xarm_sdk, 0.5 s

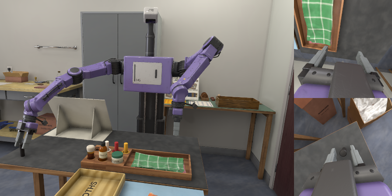R 652 -545 61, 40 -10 -91, -23 -97 0, 46. L 453 229 152, -1 0 -100, -100 -3 1, 94. Base. Camera 1502 260 533, -96 -18 -20, -19 98 3
right.set_servo_cartesian([651.7, -544.8, 61.1, 179.9, -24.2, -13.4])
right.set_gripper_position(419)
left.set_servo_cartesian([452.9, 229.0, 152.0, 179.7, -0.1, -88.3])
left.set_gripper_position(847)
base.move(0.0, 0.0, 0.0)

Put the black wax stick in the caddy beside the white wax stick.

right.set_servo_cartesian([651.4, -543.7, 74.7, 179.8, -24.2, -13.5])
right.set_gripper_position(4)
left.set_servo_cartesian([452.7, 229.2, 152.3, 179.7, -0.1, -88.3])
